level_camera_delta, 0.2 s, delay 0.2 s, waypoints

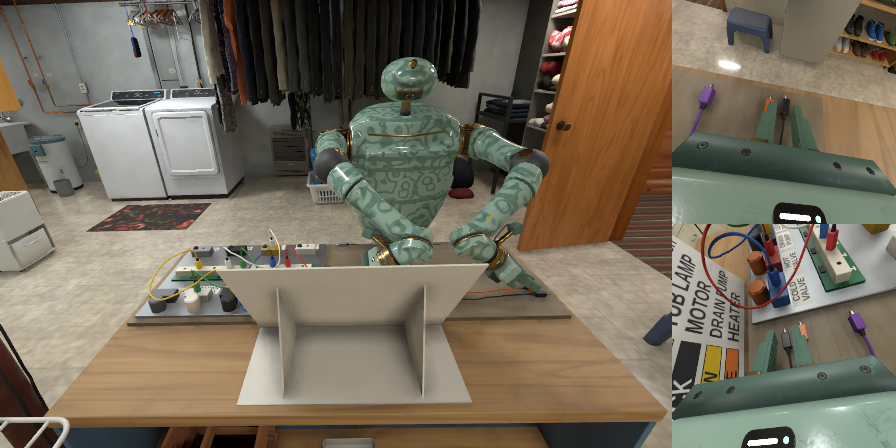R 3 486 642, -82 57 2, 3 1 100, 21. L 470 487 643, 81 58 -3, -4 1 -100, 21. Base. Camera 537, -1 43 90, 100 3 0

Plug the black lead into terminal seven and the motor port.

R501502499500500500501 L498502499499500500501 B500501500
